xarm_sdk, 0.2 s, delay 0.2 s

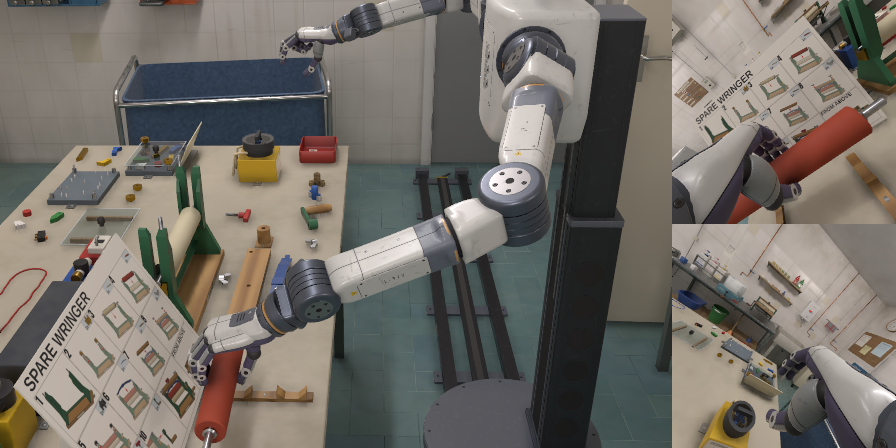R 575 -440 333, 49 -4 -87, 87 -8 50, 52, tips 15 13 124, 24 80 125, 7 80 125, -10 40 66, -22 39 59. L 593 602 125, 25 0 -97, -97 -1 -25, 40, tips 16 -16 125, 21 -72 125, 4 -72 126, -12 -72 122, -27 -69 109. Base. Camera 348 1574 882, 6 -89 -45, -100 -5 -2
right.set_servo_cartesian([574.6, -439.6, 333.5, 150.3, 0.0, 85.0])
right.set_gripper_position(457)
right.move_thumb(15.3, 13.4, 124.3)
right.move_index(23.8, 79.8, 125.1)
right.move_middle(6.6, 80.3, 125.2)
right.move_ring(-9.7, 40.2, 66.1)
right.move_little(-21.8, 38.9, 59.2)
left.set_servo_cartesian([593.3, 601.9, 125.3, -165.5, 0.0, -89.6])
left.set_gripper_position(357)
left.move_thumb(15.9, -16.5, 124.6)
left.move_index(21.3, -71.8, 125.5)
left.move_middle(3.6, -71.8, 125.7)
left.move_ring(-12.3, -72.1, 121.7)
left.move_little(-27.0, -68.7, 109.4)
base.move(0.0, 0.0, 0.0)

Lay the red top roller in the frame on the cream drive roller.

right.set_servo_cartesian([573.7, -440.4, 333.3, 150.3, 0.0, 85.0])
right.move_thumb(15.4, 13.5, 124.3)
right.move_index(23.8, 80.7, 125.0)
right.move_middle(6.5, 80.8, 125.1)
right.move_ring(-9.7, 40.3, 65.6)
right.move_little(-21.6, 38.8, 59.3)
left.set_servo_cartesian([600.5, 583.0, 229.7, -165.9, -0.3, -89.6])
left.set_gripper_position(219)
left.move_thumb(16.9, -48.2, 116.1)
left.move_index(20.2, -57.2, 121.4)
left.move_middle(4.4, -64.3, 123.2)
left.move_ring(-12.3, -69.2, 120.6)
left.move_little(-27.1, -66.9, 109.4)
base.move(0.0, 0.1, 0.0)
